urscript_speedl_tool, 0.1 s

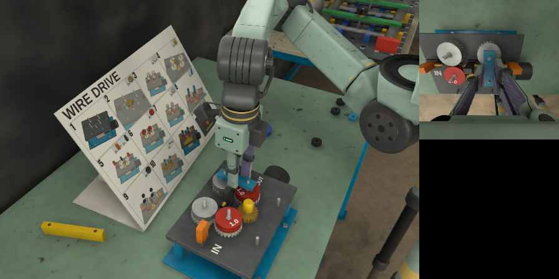R 50 511 497, 0 100 0, 49 0 87, 19. Base. Camera 1467, 0 65 76, 100 0 0

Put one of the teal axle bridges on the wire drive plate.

speedl(in_tool([-0.001, -0.004, 0.021, 0.00, 0.00, 0.00]), a=5)
rq_move(255)
set_base([0.000, 0.000, 0.00])
